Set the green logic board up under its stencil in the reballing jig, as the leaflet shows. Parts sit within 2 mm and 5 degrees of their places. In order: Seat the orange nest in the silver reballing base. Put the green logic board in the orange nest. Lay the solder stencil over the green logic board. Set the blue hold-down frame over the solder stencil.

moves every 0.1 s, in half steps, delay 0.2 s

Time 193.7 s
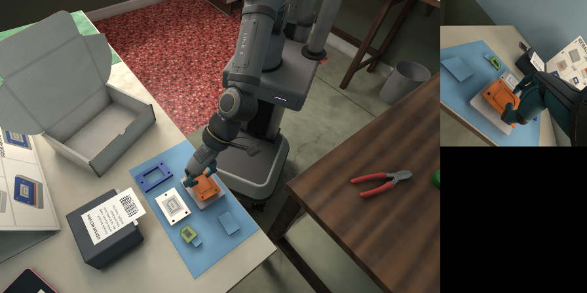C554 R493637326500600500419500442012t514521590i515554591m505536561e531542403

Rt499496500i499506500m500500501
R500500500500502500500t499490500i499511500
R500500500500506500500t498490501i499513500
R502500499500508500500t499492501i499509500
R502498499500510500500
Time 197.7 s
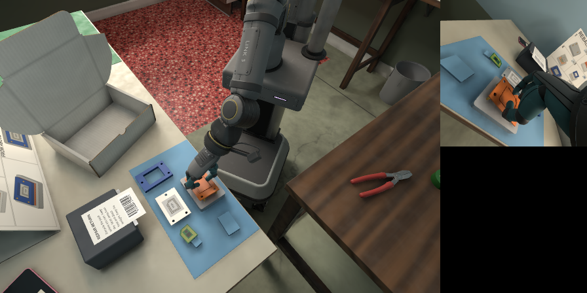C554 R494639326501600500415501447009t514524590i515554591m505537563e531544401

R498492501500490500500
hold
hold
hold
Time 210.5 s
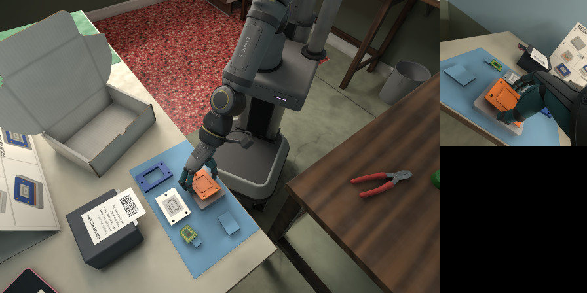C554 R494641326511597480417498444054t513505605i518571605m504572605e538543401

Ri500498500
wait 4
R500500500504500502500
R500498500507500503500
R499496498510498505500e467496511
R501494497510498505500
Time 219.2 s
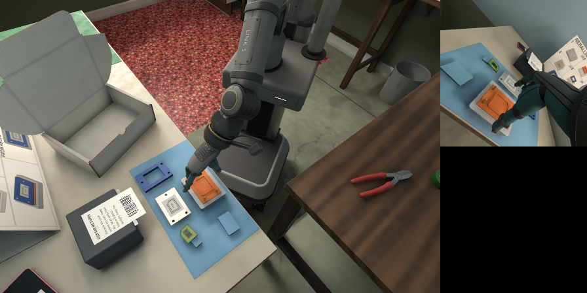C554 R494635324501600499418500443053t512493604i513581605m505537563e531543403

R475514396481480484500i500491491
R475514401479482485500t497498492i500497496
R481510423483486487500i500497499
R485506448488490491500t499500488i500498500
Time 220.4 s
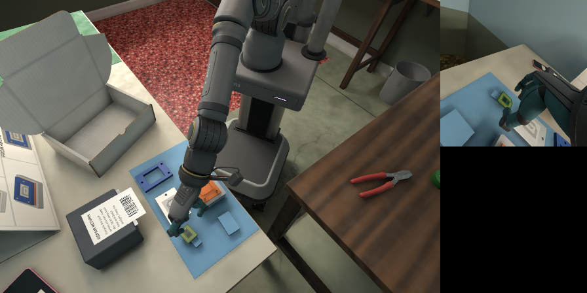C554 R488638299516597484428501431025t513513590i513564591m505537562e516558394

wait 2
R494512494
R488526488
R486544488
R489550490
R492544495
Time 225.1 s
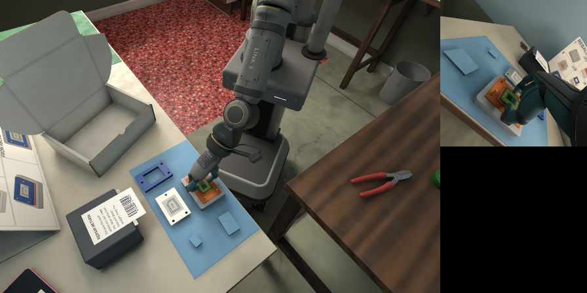C554 R494644326495600497419494441015t514519591i514557592m505537557e537545399

hold
Rt499501499i500498499
Rt501500500i500499500
Rt500499500i500501500
Rt500498500i500502500
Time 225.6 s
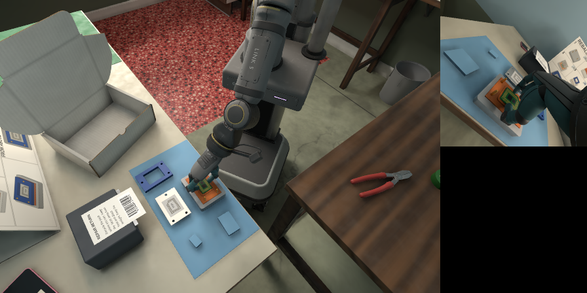C554 R494644326495600497419494441016t514519591i514557592m505537557e537545398

Rt499497500i499503500
Rt500499500i500504500m500500502
Ri500503500m500500504
hold
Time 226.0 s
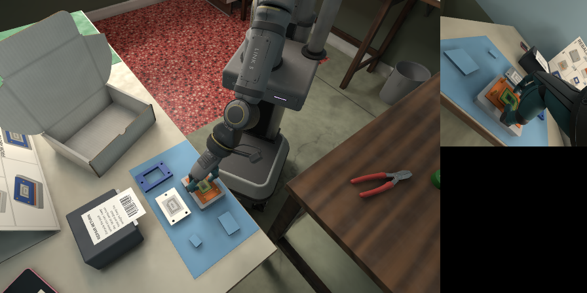C554 R494644326495600497419494441018t514517591i514559592m505537557e537545398

R498492501m500500503
R498480501502500496500
R497470499503500493500
R497468499504500491500
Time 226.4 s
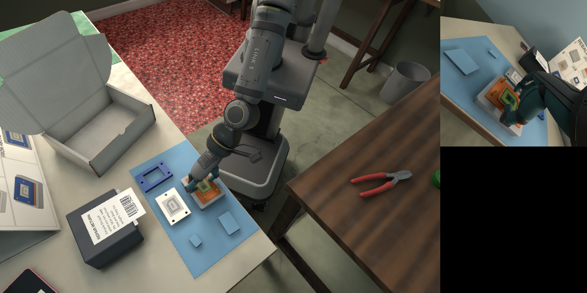C554 R494643326495600497419494441020t514517591i514562592m505537561e536545399

R497476499505500492500
R498486501
hold
hold
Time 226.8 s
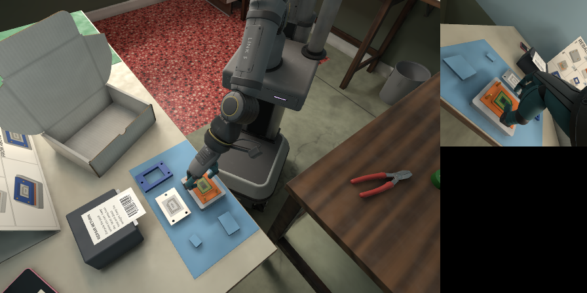C554 R494638326499600500419499441020t514517591i514562592m505537562e532543402

R497498499499500498500
hold
hold
R500500500
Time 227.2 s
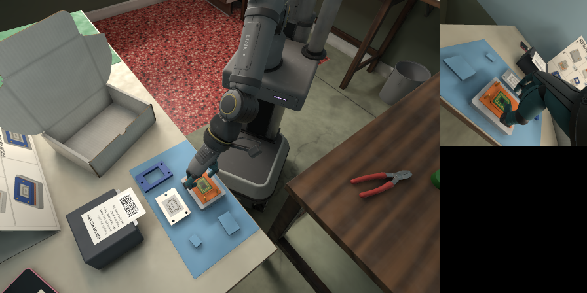C554 R494638326500600500419500441020t514517591i514562592m505537562e532543402

hold
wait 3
Rt500499503i499503504m500500504
Rt500492510i500512511m499501517
Rt501481513i501521512m498524537
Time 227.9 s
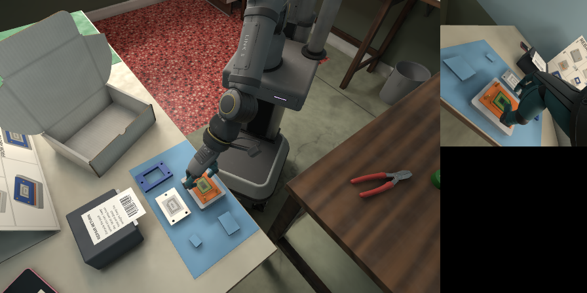C554 R494638326500600500419500441020t514517592i514563593m505537563e532543402

Rt501477509i503522507m499546537
Rt500482503i504513502m499544523
Rt498491499i503505499m500526506
Rt498496499m500515500
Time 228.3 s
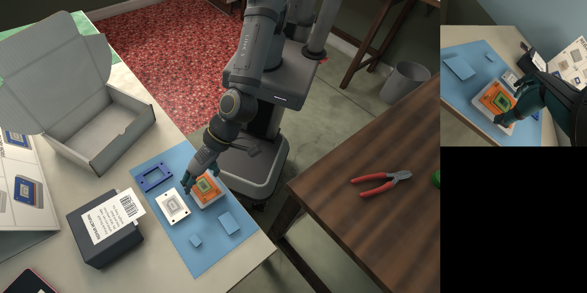C554 R494638326500600500419500441075t515494604i516588604m503575605e532543402

Ri501501500
hold
hold
R482496490t500502501i500494501m500498500
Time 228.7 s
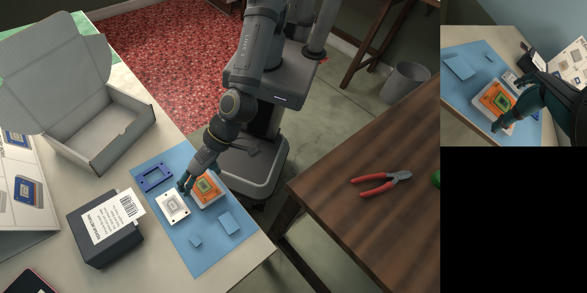C554 R494638326500600500419500441081t513490603i518589604m503589605e532543402

R463494478t500508501i500489501m500492500
R437490461500502500500t500512501i500494501m500488500
R423488453500504500500i500495500m500490500
R429488456i500496500m500495500
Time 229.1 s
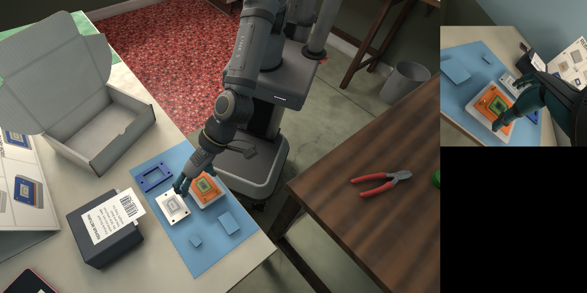C554 R490637323500600500419500441076t513493604i518581605m503584605e530544402

R448492468500502500500t500498499m500498500
R474494483t499497499
hold
R497498499t500504500i500498500m500498500
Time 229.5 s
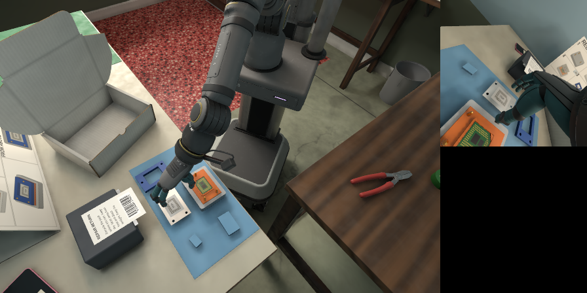C554 R478636316500600500418500443064t513500605i518576605m503577605e522550397

Rt500502500i500500499m500499500
Rt500499500i500499500
Rt500502500i500498500m500499500
Rt500501500i500501501m500501500
Ri500501500
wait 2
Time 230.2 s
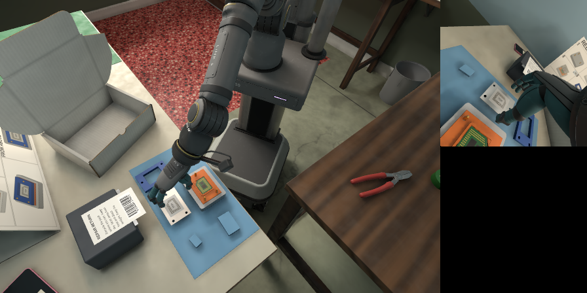C554 R478635316500600500418500442061t513502605i518576605m503576605e522550397

R492516495t500500499
R486532492
R485548490
R488552491
R493546497
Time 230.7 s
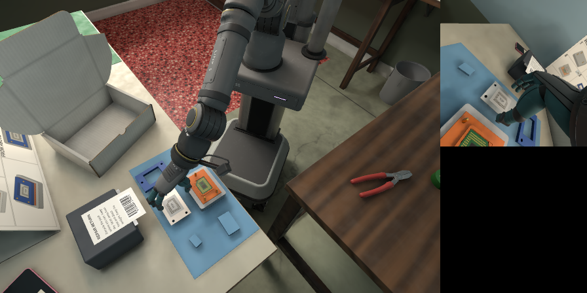C554 R476640315500600500418500442061t513503604i518576605m503577605e521554395

R496532498
R498516501
hold
hold
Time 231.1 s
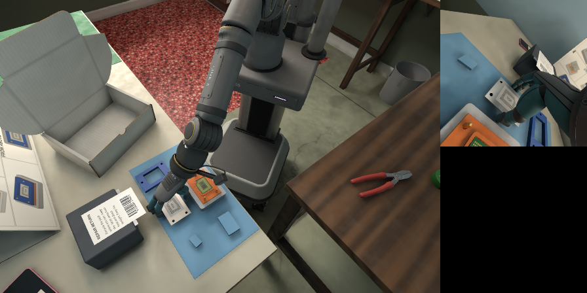C554 R476646314500600500418500442061t513502604i518576605m503576605e521557393

R500500500t500504500i500497500m500497500
R500498500t500507500i500495500m500495500
Ri500495500
Rt500505500i500495500m500495500
Rt500502500i500499500m500499500
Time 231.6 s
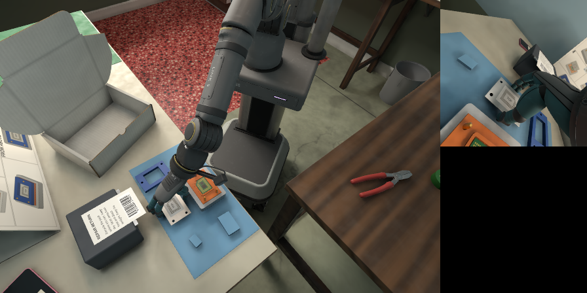C554 R476646314500600500418500442054t513506604i518573605m504573605e521557392

Rt500503500i500499500
Rm500501500
R498496501
R498478501
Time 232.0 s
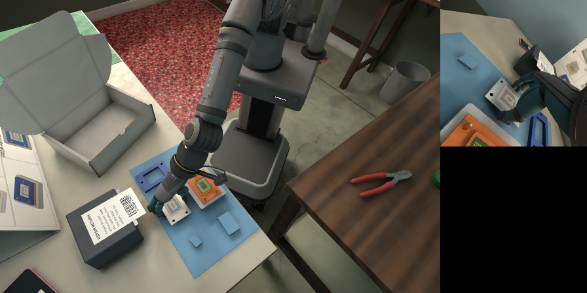C554 R476646314500600500418500442054t513506604i518572605m504573605e521557392

R502458503
R522444517e509460530
R547442532
R573460547
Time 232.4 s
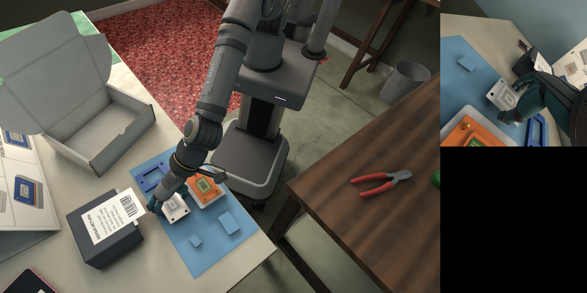C554 R476642314500600500418500442054t513507604i518573605m504574605e521554395

R585482556
R577500549
R555502537
R529502520
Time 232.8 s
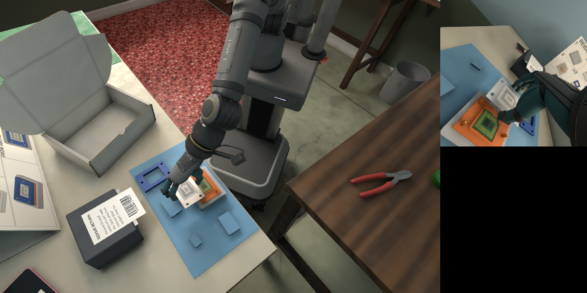C554 R488636322500600500418500442054t513507604i518573605m504574605e530544402

hold
hold
hold
hold
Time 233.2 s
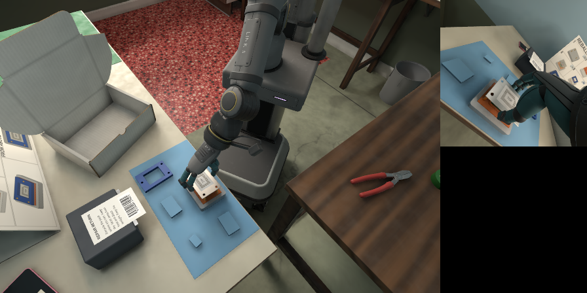C554 R494636326500600500418500442054t513507604i518573605m504574605e532542403

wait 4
R500506500505500501500
R502514499512500504500
R502520499
R502520499
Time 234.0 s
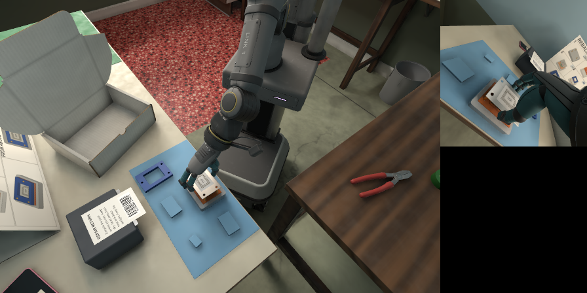C554 R494637326499600503418501443054t513507604i518573605m504574605e532543402

R500520500503498501500
R500518500
R498512501500500500500
hold
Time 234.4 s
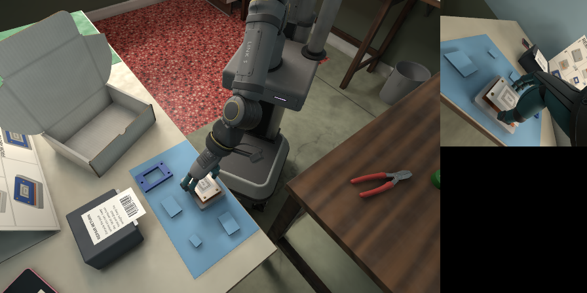C554 R494641326498600506419502442054t513507604i518573605m504574605e532545400

R498500501
hold
hold
Rt500501500i500499500
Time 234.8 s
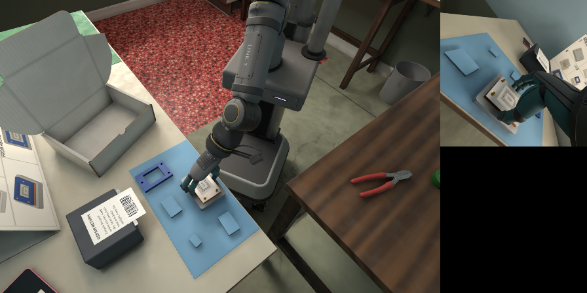C554 R494642326498600506418502442054t513507604i518572605m504574605e532545400

Rt501500500i501500500
Rt500499500i500501500m500501500
Rt500498500i500502500m500502500
Rt500498500i500503500m500503500
Rt500497500i500504500m500504500
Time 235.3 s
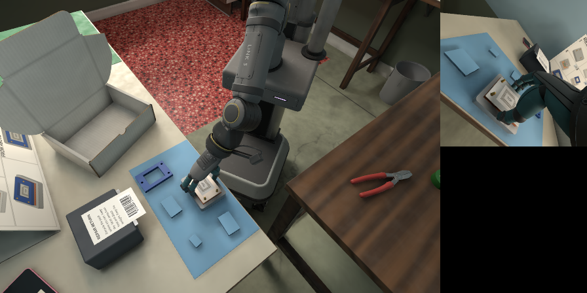C554 R494642326498600506418502442056t513505604i518573605m504574605e532545400

Rt500496500m500502500
hold
hold
hold
R498490501499500498500
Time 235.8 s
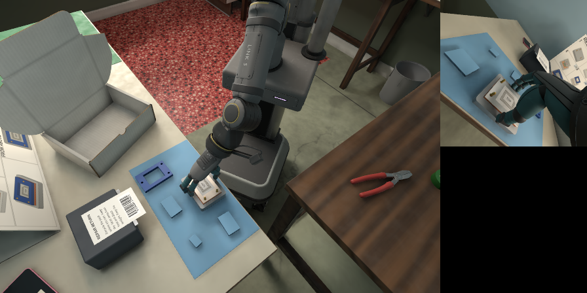C554 R494642326498600506418502442063t513501604i518577605m504577605e532545400

R498470501495500499500
R493460504491492496500
R482462509491476496500
R470476511493464497500
R465488512496456498500
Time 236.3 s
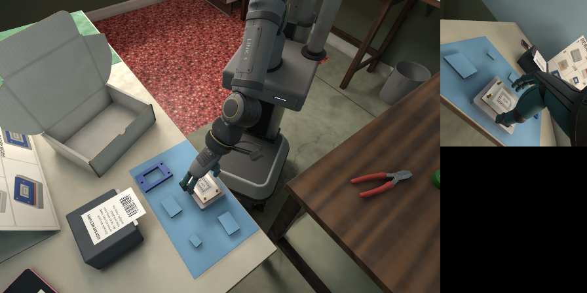C554 R494637326499600502420501440063t513501604i518577605m504577605e531542404

R465496512499454498500
R463500513502452499500
R463500513500452500500
R462500511500452500500
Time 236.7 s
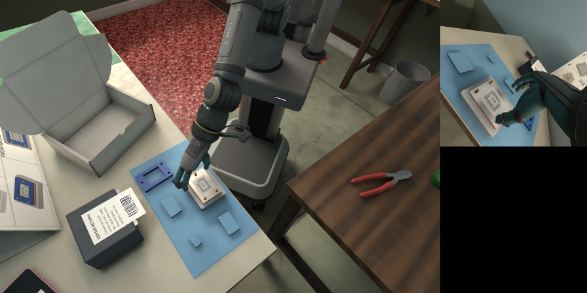C554 R489635328500600500436500423063t513501604i518577605m504577605e525540408

R464500510499452498500
R462500511499454498500
R462500511499452498500
R463498513500452500500
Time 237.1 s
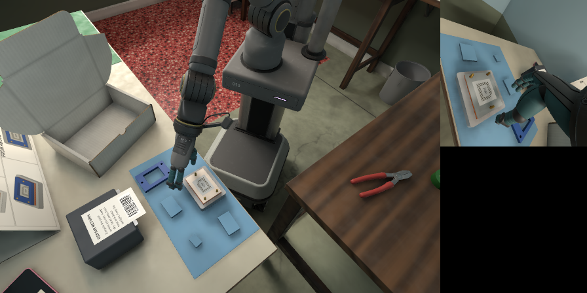C554 R482635330500600501464501407063t513501604i518577605m504577605e506545418

R463498513500452500500
R463498513498452501500
R463500513497452499500
R463500513499452498500
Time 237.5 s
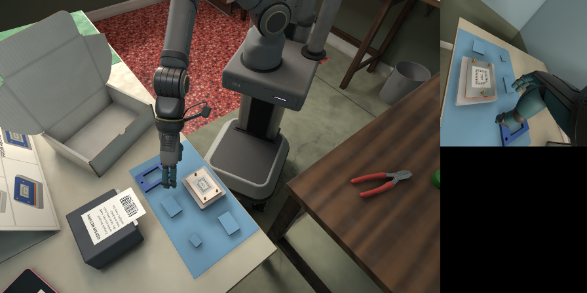C554 R476635332500600501492501400063t513501604i518577605m504577605e490556428

R463500513500454500500e455580518
R465502512500454500500e465574505
R465502512500454500500
R467502511500452500500
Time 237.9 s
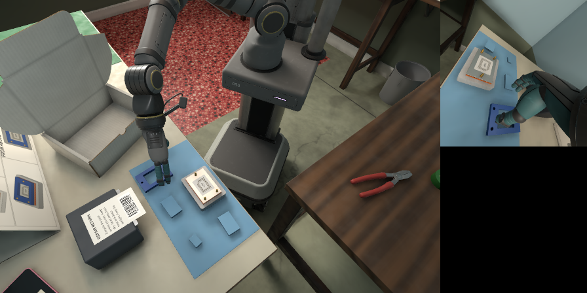C554 R469635334500600500521500402063t513501604i518577605m504577605e481570432

R466502509500454500500
R466500509500456500500
R472500508500462500500
R481500507500472500500
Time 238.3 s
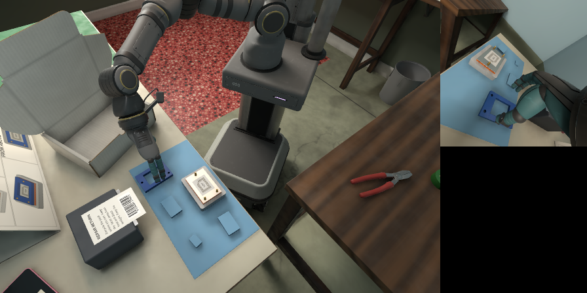C554 R463635336500600500548500412063t513501604i518577605m504577605e480579427

R489502505500482500500
R495500503
hold
hold
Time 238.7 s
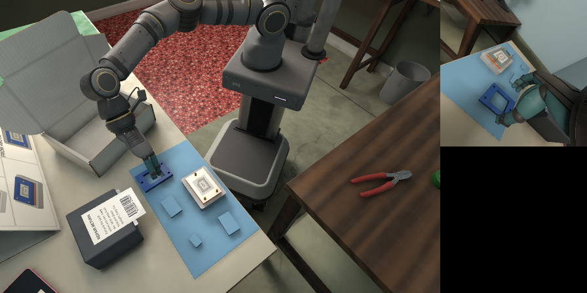C554 R459636338500600500562500422063t513501604i518577605m504577605e480583423

hold
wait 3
R505514492501500502500
R509530488
R511548484
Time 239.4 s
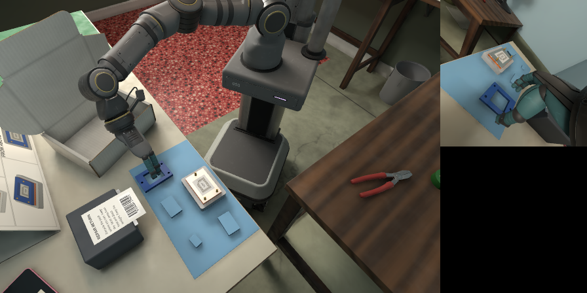C554 R459635338500600500562500422063t513501604i518577605m504577605e480583423

R507552489
R505546492
R502532499
R500516500
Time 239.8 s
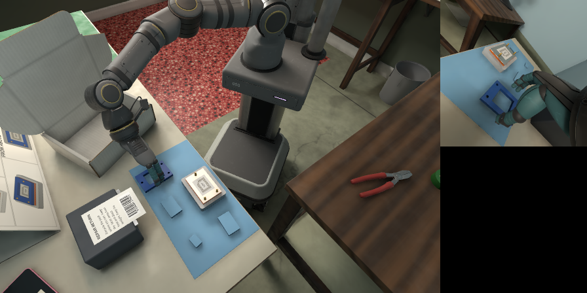C554 R461642335500600500562500422063t513501604i518577605m504577605e480585421

hold
hold
Rt500505500i500497500m500497500
R498498501t500507500i500494500m500495500
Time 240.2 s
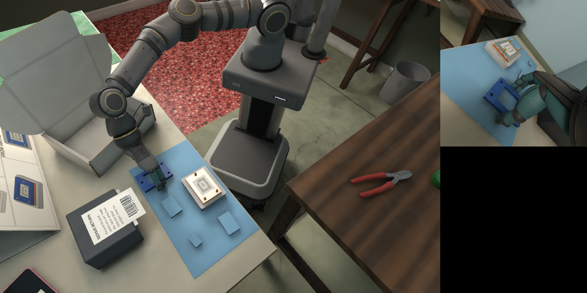C554 R461646335500600500562500422063t513501604i518577605m504577605e480587421

hold
Rt500506500i500494500m500495500
Rt500501500i500499500m500495500
Rt500502500i500499500m500500501
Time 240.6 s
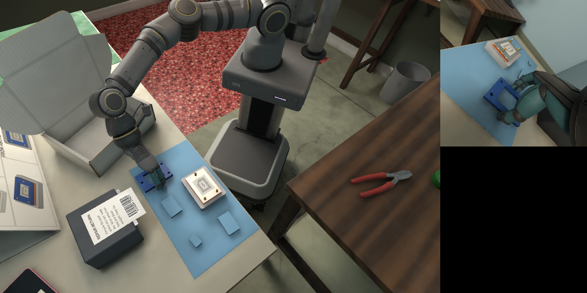C554 R461646335500600500562500422054t513506604i518573605m504573605e480587421

Rt500507500i500496500m500499500
R500496500t500511500i500494500
R502482499m500498500
R503462498500502500500i499494500m500497500
R508442498500508500500
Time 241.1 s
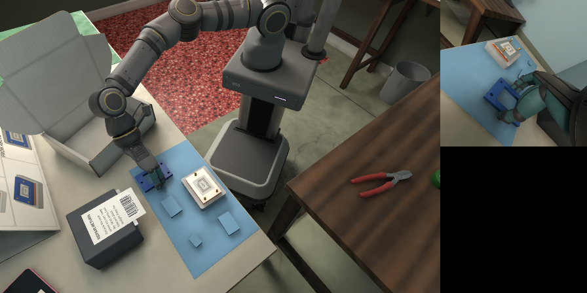C554 R461645335500600500562501422052t513508604i518572605m504573605e480587421

R512434497500518500500e498460527
R520446495500530500500
R526468493500538500500
R530486491500542500500
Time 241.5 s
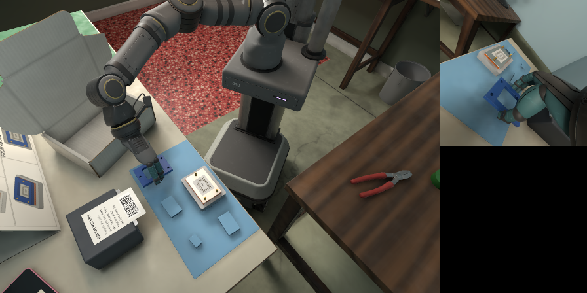C554 R462636335499600500557501418052t513508604i518572605m504573605e480582423

R533496492500544500500
R533498492500544500500
R533500492500546500500
R532500490500546500500
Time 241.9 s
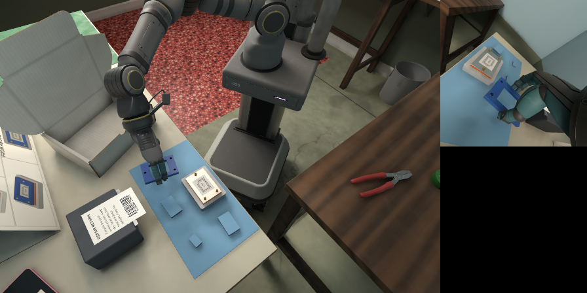C554 R468634333499600501534501406052t513508604i517572605m504573605e481574429

R532500490499544498500
R533500492499544498500
R531500493500544500500
R533500492500544500500
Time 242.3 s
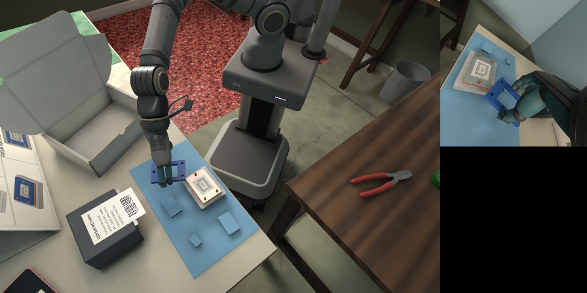C554 R474634331500600501503501400052t513508604i517572605m504573605e487560429

R532500490500544500500
R532500490500546500500
R532498490500546500500
R533498492500546500500
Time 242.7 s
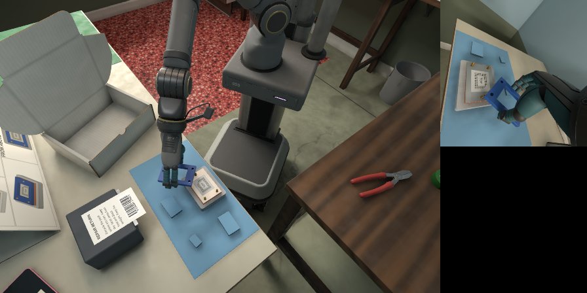C554 R479635330500600501480501402052t513508604i517572605m504573605e496550424

R531498493500546500500
R530496491500546500500e584478456
R530498491500546500500e575488462
R530498491501544502500e566494467
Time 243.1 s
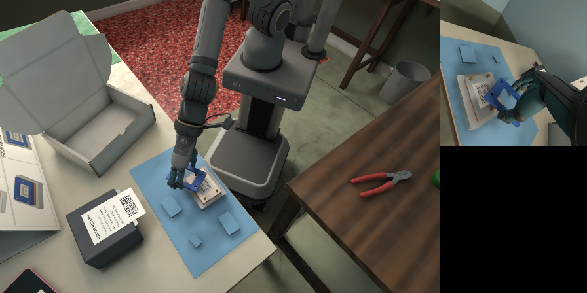C554 R485635329501600501450501413052t513508604i517572605m504573605e516541412

R530498491501544502500e559500469
R530498491499542503500e548502475
R527498491498540501500
R520500495498532501500
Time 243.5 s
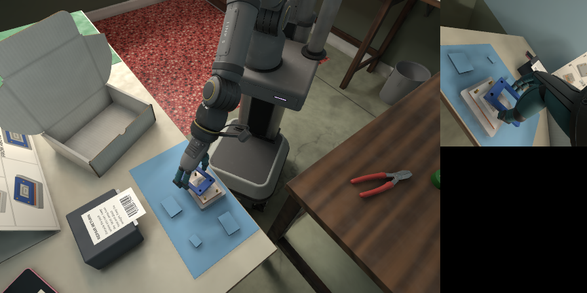C554 R491634327500600501429501430052t513508604i517572605m504573605e527541407

R514500496500522500500
hold
hold
R498498501500502500500
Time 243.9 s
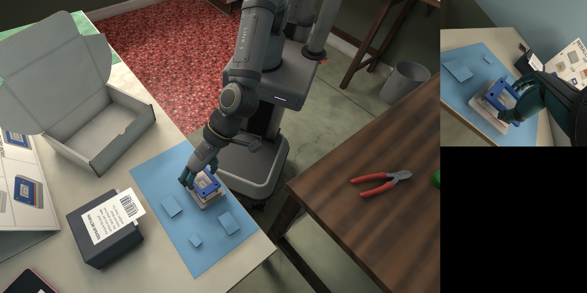C554 R494634326500600500419500442052t513508604i517572605m504573605e530541405

hold
hold
hold
hold
hold
